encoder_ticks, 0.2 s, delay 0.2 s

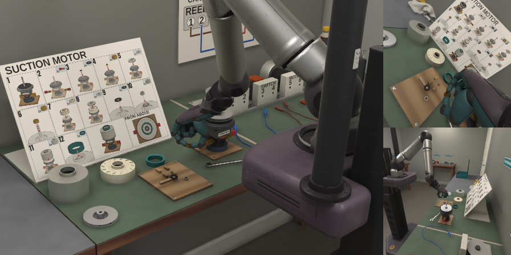R joints -22 50 -33 122 -55 -43 43, 487 20 92, 0 0 -100, 92 39 0, 4, tips 18 33 106, 18 60 108, 7 45 65, -10 41 58, -21 41 52. Torso joints 787. Base. Camera -594 898 808, 70 -57 -43, -63 -78 2
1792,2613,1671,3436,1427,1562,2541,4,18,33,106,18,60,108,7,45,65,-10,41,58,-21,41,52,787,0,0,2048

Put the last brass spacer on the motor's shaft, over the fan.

1915,2579,1615,3324,1194,1562,2728,1,18,35,105,19,56,106,7,45,65,-10,41,58,-21,41,52,788,0,0,2048
